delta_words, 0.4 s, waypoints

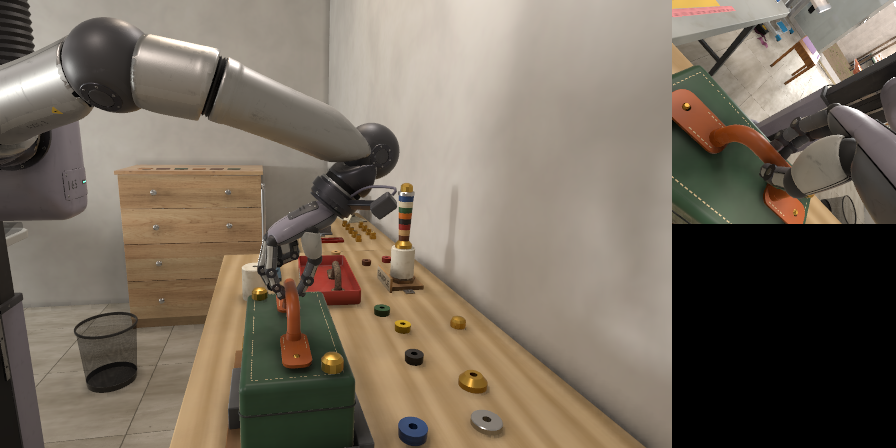R -54 194 493, -3 100 1, -99 -3 -16, 11, tips 13 27 104, 19 50 105, 5 51 105, -9 36 47. Base. Camera 1168, 0 21 98, 100 -2 0

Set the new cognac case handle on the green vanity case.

R down 6 near 1 close 11t502512496i500493498m500495498r500500501 B500500500
